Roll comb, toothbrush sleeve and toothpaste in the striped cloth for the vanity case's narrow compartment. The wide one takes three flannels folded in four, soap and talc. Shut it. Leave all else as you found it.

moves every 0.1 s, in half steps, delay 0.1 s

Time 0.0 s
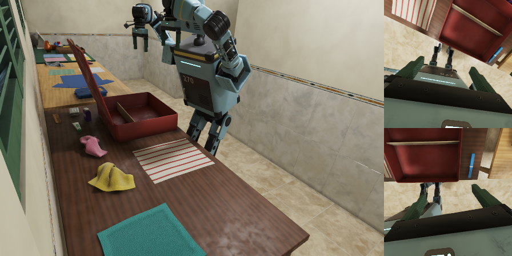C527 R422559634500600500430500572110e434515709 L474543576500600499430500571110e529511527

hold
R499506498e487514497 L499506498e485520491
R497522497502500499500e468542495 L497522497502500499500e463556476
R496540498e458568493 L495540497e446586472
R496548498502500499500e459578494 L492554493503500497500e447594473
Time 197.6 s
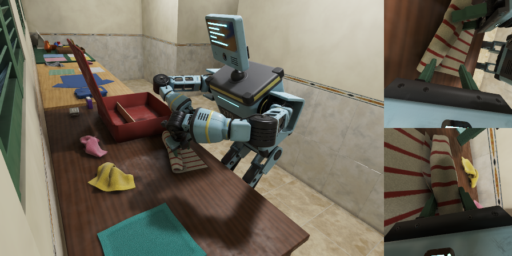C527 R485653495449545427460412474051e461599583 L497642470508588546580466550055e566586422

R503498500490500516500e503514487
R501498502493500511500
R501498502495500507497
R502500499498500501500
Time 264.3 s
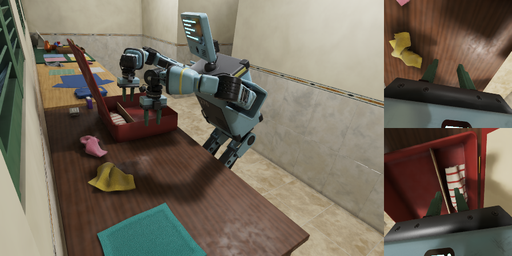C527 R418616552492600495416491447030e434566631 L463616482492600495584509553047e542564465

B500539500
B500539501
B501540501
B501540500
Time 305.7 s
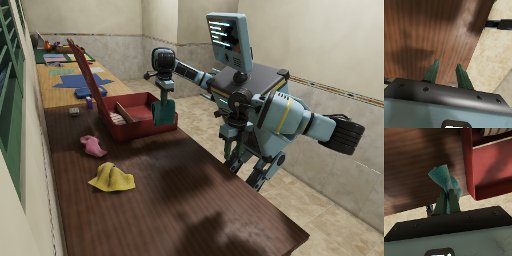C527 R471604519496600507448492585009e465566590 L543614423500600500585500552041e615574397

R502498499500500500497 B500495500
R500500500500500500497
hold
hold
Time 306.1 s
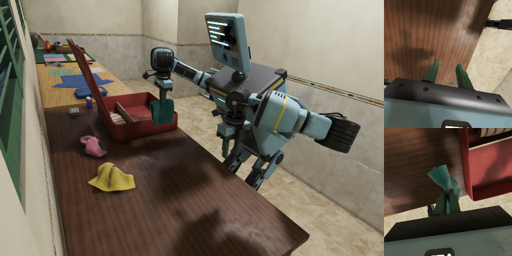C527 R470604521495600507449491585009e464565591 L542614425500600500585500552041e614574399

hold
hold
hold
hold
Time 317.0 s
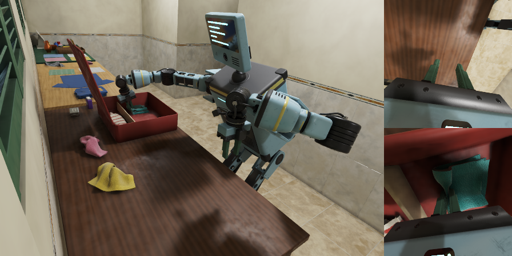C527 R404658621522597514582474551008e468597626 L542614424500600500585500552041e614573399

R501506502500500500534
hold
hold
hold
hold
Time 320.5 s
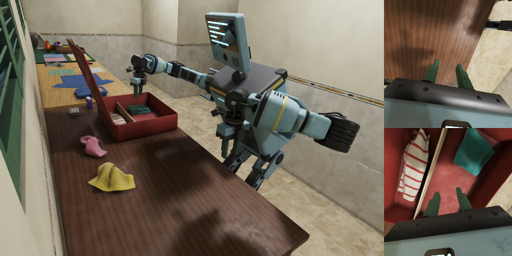C527 R425621589491599509532495595039e478588640 L541614425500600500585500553041e613573399

R529490438497464497500 L491500502
R526494440499464496500 L490500503498498501500
R525496439500462497500 L490500503
R525496439500462497500 L490502503
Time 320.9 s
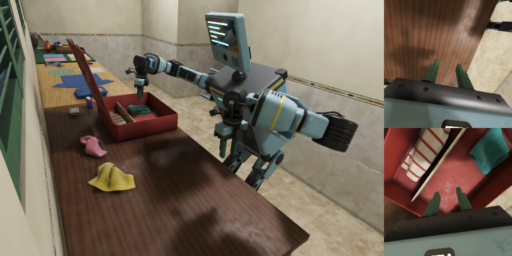C527 R430619575491599506505495600039e475585635 L540614425499600499585501553041e611573399

R525498439500464497500 L487502503500500503500
R525500439499464498500e482486465 L483502501
R522502438499464498500e484488467 L476502502
R519502438502464499500e481488461 L470504504498500501500
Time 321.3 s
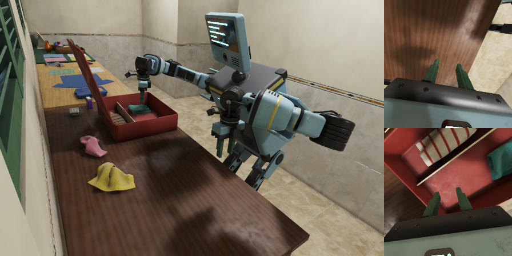C527 R436619562491600503477495597039e470583628 L537614426498600499584502553041e609572399

R518504436502464499500 L464506503
R515504436502464499500 L460506504498500504500
R514504435502464499500 L455506505
R514502435503464500500 L451506503498500504500
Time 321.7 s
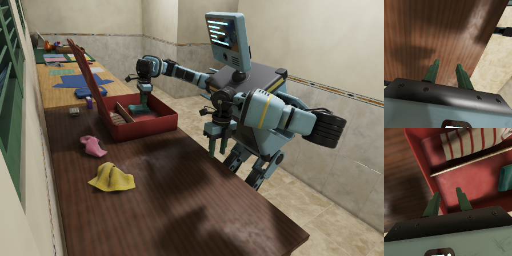C527 R439619548491600502451494587039e466581619 L529615427497600498585504553041e602570400

R512504436501464502500 L448508503498500504500
R510504436501464502500e488492450 L448508503498500504500
R508504437503464500500e490490446 L448506503497500503500e458490511
R506504438503464500500e491492448 L447506504497500503500
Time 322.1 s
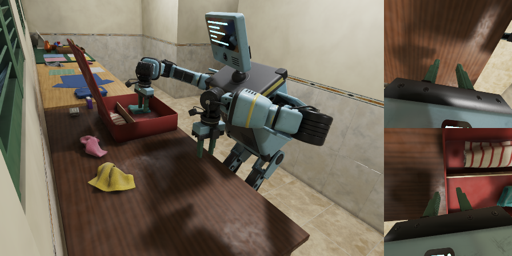C527 R442620534490599501429492570039e462580607 L518617428494600497584507553041e593570401

R505506439501464502500 L446508503497500505500
R503508441501464502500 L447510502497500505500
R502506439503464503500 L447510502498500504500
R501506440503464503500 L447510502498500504500
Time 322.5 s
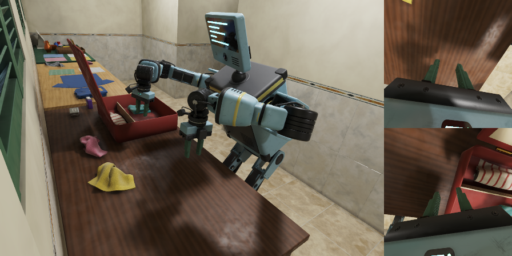C527 R443621520489599500413490548039e460579595 L506619429492599494584510553041e583569404

R498508440503464503500 L447510502497500505500
R495508440503464503500 L444510501497500505500
R493510441501464504500 L443512500497500505500e461500519
R491510441502464506500 L443516500497500505500
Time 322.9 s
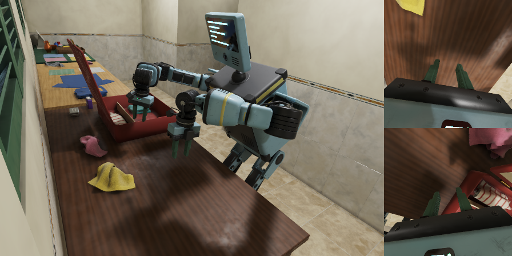C527 R442623507486599499403487522039e460579583 L495621429489599493584514553041e574570408

R488512440502464506500 L440514499497500505500
R486512439501464507500e509498451 L439516498497500505500
R485512440501464507500 L438516499498500507500
R485510440501464507500 L438516499495500507500
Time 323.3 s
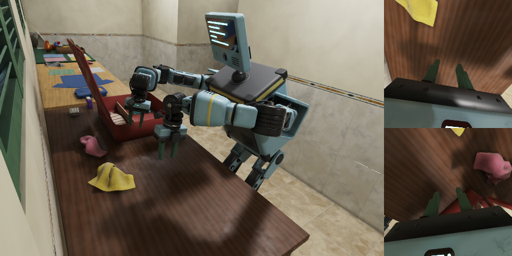C527 R439625494483598497402483495039e461580571 L482624429485598490583518553041e564571413

R484514446501468507500 L440516499495500507500
R482512453499472506500 L448514499497500505500
R486510460499476506500 L458510498498500504500
R490506472499482506500 L469508500498500504500
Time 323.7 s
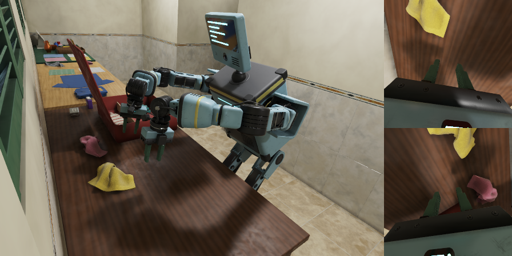C527 R435628482479598493407478471039e463582560 L469627429481597488582522552041e555575419

R496504485 L483504501
R497500497498498501500
R500500500
L500500500
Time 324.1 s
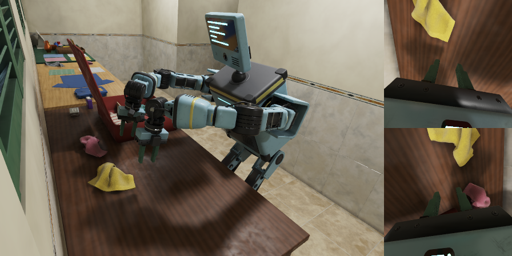C527 R434628478477597491410476463039e464582557 L464628429480597487582524552041e551576421

Le500492503 B501500500
B510500500
B524500500
B536501500
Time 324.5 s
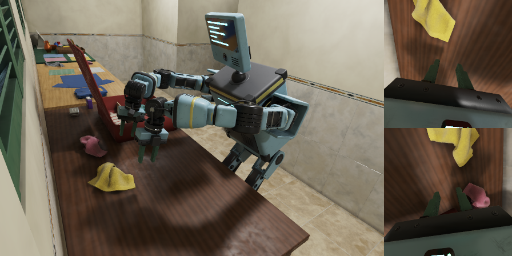C527 R433628478477597491410475463039e463583557 L464628429479597487582524552041e550575421

B538501500
B529500500
hold
hold
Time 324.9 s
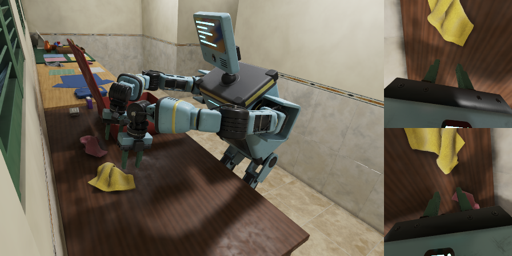C527 R419630469478597491410476463039e451583549 L450630420480597487582524552041e538575413

hold
hold
hold
hold
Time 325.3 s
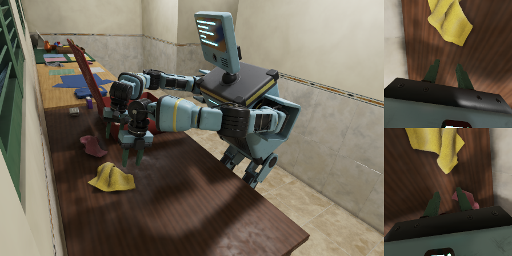C527 R421628470477597491410475463039e451583549 L451628421479597487582524552041e538575413

hold
hold
hold
L498502501
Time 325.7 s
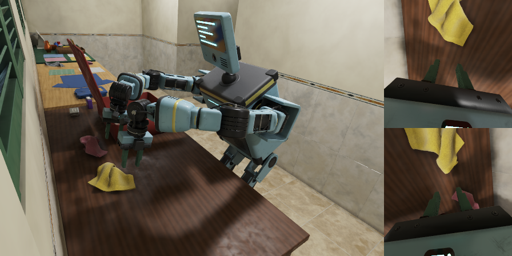C527 R420628470477597491410475463039e451583549 L451628421480597487582524552041e538575413

L494512512502504496500
L489526527507510492500
L485540538507514489500
L483552539507514487500
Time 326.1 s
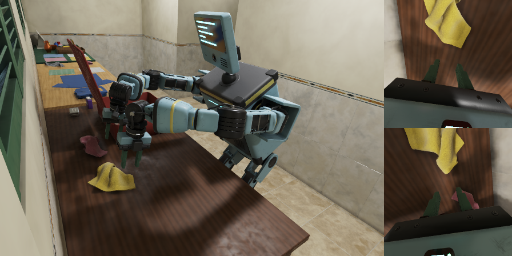C527 R420628470477597491410475463039e451583549 L450631423482598490584521550041e536577415

L485560533507512487500
L490564526507508489500
L494562518505502493500
L495556509502500496500e484526515
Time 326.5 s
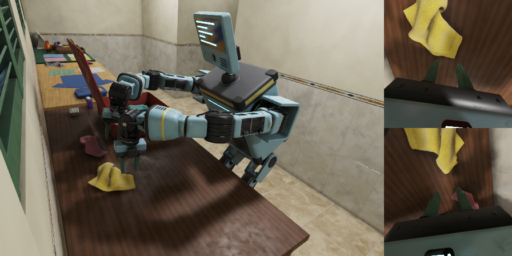C527 R420628470477597491410476463039e451583549 L447644431491600496590510543041e528585421

L498546504500500497500
L498534501500500497500
L500518500
hold
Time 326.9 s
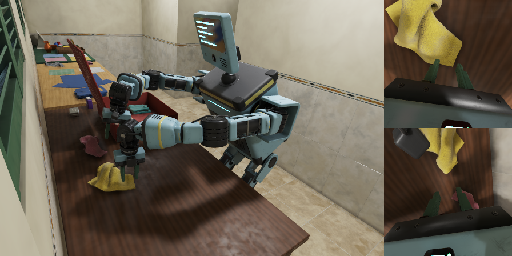C527 R420628470477597491410476463039e451583549 L446654432494600497590507543041e526591424

hold
L500500500
L499504498
L499516498
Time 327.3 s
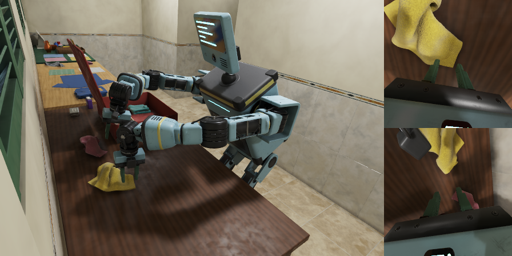C527 R420628470477597491410475463039e451583549 L446655432494600497590507543041e526591424

L502530499
L502536499502500499500
L502532499
L500520500
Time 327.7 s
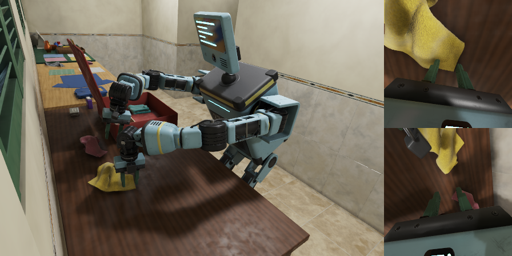C527 R420628470477597491410476463039e451583549 L446661432495600498590506543041e525594424

hold
hold
hold
L500506500500500500497
hold
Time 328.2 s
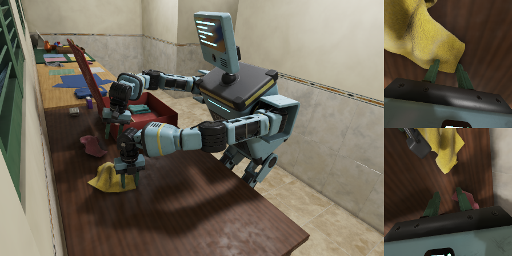C527 R420628470477597491410475463039e451583549 L446662432494600498590506543040e525596425

L502506499500500500497
hold
L500504500499500498497
hold
